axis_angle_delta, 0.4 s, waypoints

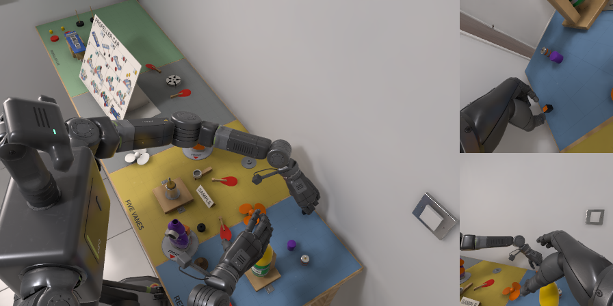R 420 -8 274, 13 81 -57, 77 28 57, 96, tips 15 -12 123, 21 106 124, 4 106 125, -13 107 122, -28 104 102. L 659 176 49, 35 12 -93, -32 95 0, 16, tips 15 -25 124, 15 -69 125, 6 -43 75, -10 -40 66, -22 -39 60. Base. Camera 338 -497 1168, 7 64 -77, 99 -10 0

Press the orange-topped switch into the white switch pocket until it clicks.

right position: 0.0 0.0 0.0; thumb: 0.0 0.0 0.0
left position: 0.5 0.1 -2.8; rotation: 0.41 -0.21 0.89 0.8; gripper: 1.7; thumb: 0.0 0.0 0.0; index: 0.0 0.0 0.0; middle: 0.0 0.0 0.0; ring: 0.0 0.0 0.0; little: 0.0 0.0 0.0
base: 0.0 0.0 0.0
